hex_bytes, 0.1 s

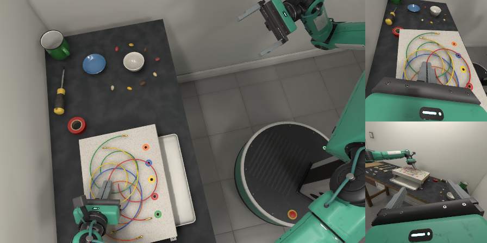R 204 672 496, -83 7 -55, -54 -34 77, 110. L -223 816 78, 1 64 76, 100 0 -1, 1. Camera 1746, 0 95 32, 100 0 0

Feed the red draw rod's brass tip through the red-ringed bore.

8008007FF8008008000007DE84C7C6800800800FFA
